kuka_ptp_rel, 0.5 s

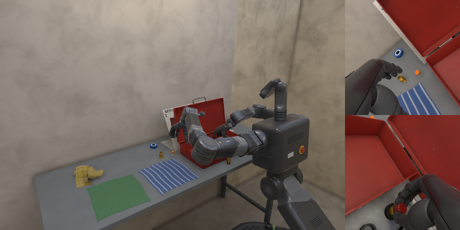R joints 95 10 -83 116 54 -89 74, 396 94 67, 1 -2 -100, 87 49 0, 13, tips 15 32 124, 24 59 125, 6 62 125, -10 43 56, -22 41 51. L joints 43 103 -17 122 92 -68 30, 398 409 171, 0 0 -100, -100 0 0, 96, tips 15 12 123, 21 -106 124, 4 -106 125, -13 -107 122, -28 -104 102. Torso joints 205. Base. Camera -646 1130 782, 79 -50 -34, -54 -84 -1

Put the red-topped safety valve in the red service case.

R: GRIP(19.2)
R: SET_thumb({thumb_x -2.0, thumb_y -21.7, thumb_z 6.0})
R: SET_index({index_x 1.5, index_y 10.1, index_z 2.8})
R: SET_middle({middle_x 0.3, middle_y 13.3, middle_z 5.0})
